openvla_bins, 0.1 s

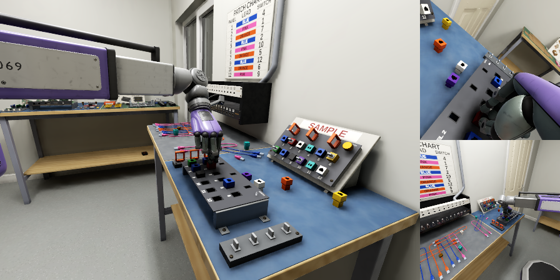R 5 50 557, -1 96 29, 38 28 -88, 5, tips 15 37 122, 24 58 122, 6 58 123, -9 31 78, -18 32 70. Base. Camera 285, 2 -96 -29

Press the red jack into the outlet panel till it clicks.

128 130 128 128 128 128 0 128 129 128 128 128 128 128 127 128 128 128 128 128 128 128 128 128 128
